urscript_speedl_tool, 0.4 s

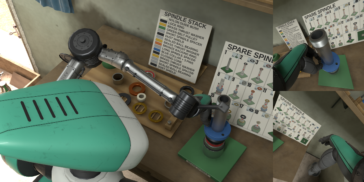R 430 645 445, 1 100 2, 59 -2 81, 96, tips 15 -12 123, 21 106 124, 4 106 125, -13 107 122, -28 104 102. L 189 856 634, 27 96 -7, -32 2 -95, 2, tips 15 -35 124, 16 -59 125, 6 -45 63, -10 -43 56, -22 -41 51. Base. Camera 1050, -4 74 67, 100 5 0

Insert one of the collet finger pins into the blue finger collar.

speedl(in_tool([0.000, 0.000, 0.000, 0.00, 0.00, 0.00]), a=5) # right
rq_move(0) # right
set_thumb([0.000, 0.000, 0.000]) # right
set_index([0.000, 0.000, 0.000]) # right
set_middle([0.000, 0.000, 0.000]) # right
set_ring([0.000, 0.000, 0.000]) # right
set_little([0.000, 0.000, 0.000]) # right
speedl(in_tool([-0.010, 0.001, 0.034, 0.00, 0.00, 0.00]), a=5) # left
rq_move(255) # left
set_thumb([0.000, 0.000, 0.000]) # left
set_index([0.000, 0.000, 0.000]) # left
set_middle([0.000, 0.000, 0.000]) # left
set_ring([0.000, 0.000, 0.000]) # left
set_little([0.000, 0.000, 0.000]) # left
set_base([0.000, 0.000, 0.000])
